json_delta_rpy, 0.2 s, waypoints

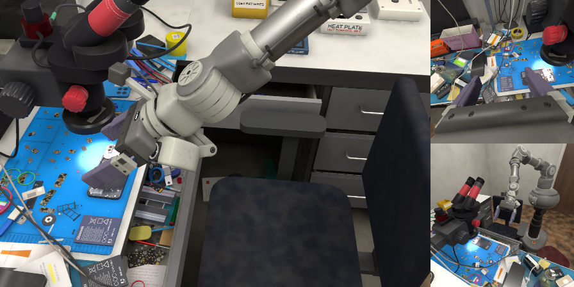R 643 356 223, 54 55 -64, 71 -70 0, 94. Camera 159 519 727, 55 -45 -71, -63 -78 0

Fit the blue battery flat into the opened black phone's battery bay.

{"arm": {"position": {"x": -0.5, "y": 0.7, "z": -27.9}, "rotation": {"roll": 0.0, "pitch": -0.1, "yaw": 0.1}}}
